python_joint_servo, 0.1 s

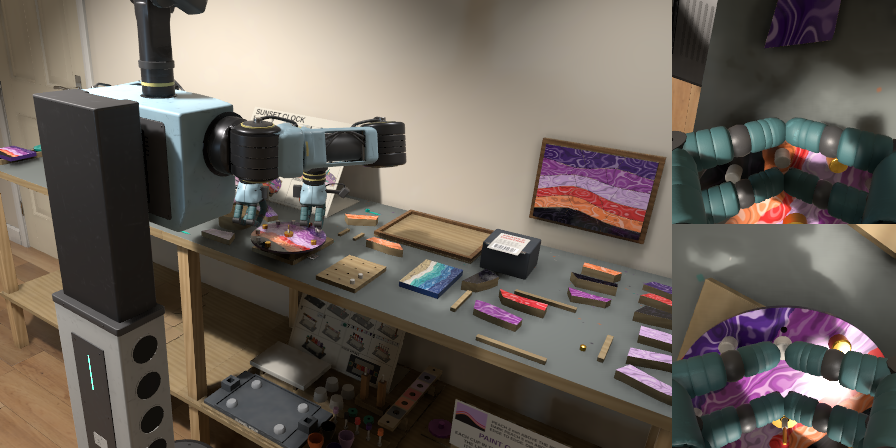R joints 89 30 -105 100 -94 75 40, 448 -85 60, 0 0 -100, -86 -51 0, 2, tips 19 -10 109, 19 8 109, -19 6 108, -19 -6 108. L joints 92 29 -111 115 -97 71 108, 369 60 52, 0 0 -100, 93 36 0, 0, tips 19 7 109, 19 -6 108, -19 -7 108, -19 7 108. Torso joints 727. Base. Camera -676 -919 649, 77 52 -38, 57 -82 4
right.servo_j([1.551, 0.531, -1.833, 1.745, -1.638, 1.305, 0.695])
right.gripper.move(0.002)
right.move_thumb(0.019, -0.010, 0.109)
right.move_index(0.019, 0.008, 0.109)
right.move_middle(-0.019, 0.006, 0.108)
right.move_ring(-0.019, -0.006, 0.108)
left.servo_j([1.609, 0.502, -1.936, 2.011, -1.698, 1.245, 1.890])
left.gripper.move(0.000)
left.move_thumb(0.019, 0.007, 0.109)
left.move_index(0.019, -0.006, 0.108)
left.move_middle(-0.019, -0.007, 0.108)
left.move_ring(-0.019, 0.007, 0.108)
torso.move(0.727)
base.move(0.000, 0.000, 0.000)

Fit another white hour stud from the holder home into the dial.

right.servo_j([1.550, 0.534, -1.833, 1.747, -1.639, 1.303, 0.695])
right.gripper.move(0.000)
right.move_thumb(0.019, -0.007, 0.107)
right.move_index(0.019, 0.005, 0.106)
right.move_middle(-0.019, 0.005, 0.107)
right.move_ring(-0.019, -0.005, 0.107)
left.move_thumb(0.019, 0.007, 0.108)
left.move_index(0.019, -0.005, 0.107)
left.move_middle(-0.019, -0.005, 0.107)
left.move_ring(-0.019, 0.005, 0.107)
